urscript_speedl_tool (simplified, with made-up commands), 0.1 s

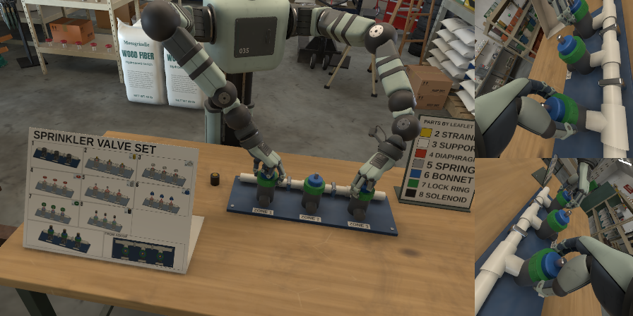R 112 612 764, -1 100 1, 90 1 -44, 52, tips 13 8 105, 21 73 105, 6 73 105, -8 35 47. L 377 614 723, -1 100 0, 79 1 62, 52, tips 15 -5 105, 20 -69 105, 6 -70 105, -8 -36 47. Base. Camera 707, 3 58 81, 100 -4 0

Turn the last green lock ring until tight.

right: speedl(in_tool([0.000, 0.000, 0.000, -0.01, -0.03, 1.01]), a=5)
right: rq_move(136)
right: set_thumb([0.000, 0.000, 0.000])
right: set_index([0.000, 0.000, 0.000])
right: set_middle([0.000, 0.000, 0.000])
right: set_ring([0.000, 0.000, 0.000])
left: speedl(in_tool([-0.003, 0.003, 0.000, -0.01, 0.01, 0.99]), a=5)
left: rq_move(138)
left: set_thumb([0.000, 0.000, 0.000])
left: set_index([0.004, -0.010, 0.005])
left: set_middle([0.007, -0.012, 0.000])
left: set_ring([0.000, 0.000, 0.000])
set_base([0.000, 0.000, 0.00])
